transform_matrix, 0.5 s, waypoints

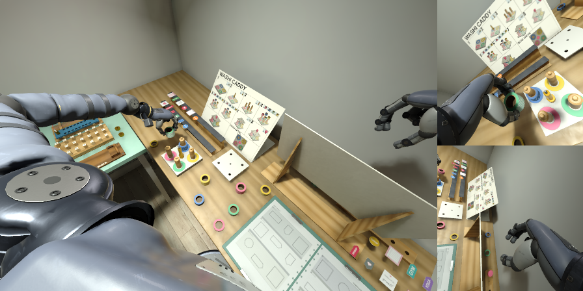R 529 -171 442, 0 0 -100, 82 57 0, 35, tips 15 22 124, 24 72 125, 7 71 125, -10 40 66, -22 39 60. L 470 510 145, 1 1 -100, -94 34 -1, 37, tips 15 -20 124, 24 -73 125, 6 -73 125, -9 -41 57, -21 -40 52. Base. Head 30 52. Camera 115 38 727, 53 31 -79, 50 -87 0
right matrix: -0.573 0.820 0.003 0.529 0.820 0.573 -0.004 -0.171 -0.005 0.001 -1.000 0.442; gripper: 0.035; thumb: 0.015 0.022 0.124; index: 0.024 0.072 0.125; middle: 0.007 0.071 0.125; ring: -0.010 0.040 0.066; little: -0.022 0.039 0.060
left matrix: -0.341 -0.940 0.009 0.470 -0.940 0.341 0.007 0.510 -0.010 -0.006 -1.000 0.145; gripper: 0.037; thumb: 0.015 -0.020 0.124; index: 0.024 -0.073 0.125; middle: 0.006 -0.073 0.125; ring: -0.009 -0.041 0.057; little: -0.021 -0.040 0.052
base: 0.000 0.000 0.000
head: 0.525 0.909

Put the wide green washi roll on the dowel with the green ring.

right matrix: -0.572 0.820 0.004 0.530 0.820 0.572 -0.004 -0.171 -0.005 0.001 -1.000 0.442; gripper: 0.034; little: -0.021 0.039 0.059
left matrix: -0.302 -0.953 -0.005 0.402 -0.953 0.302 0.005 0.431 -0.003 0.007 -1.000 0.155; gripper: 0.022; thumb: 0.016 -0.032 0.122; index: 0.024 -0.066 0.124; middle: 0.006 -0.068 0.124; ring: -0.010 -0.043 0.056; little: -0.022 -0.042 0.050
head: 0.523 0.909
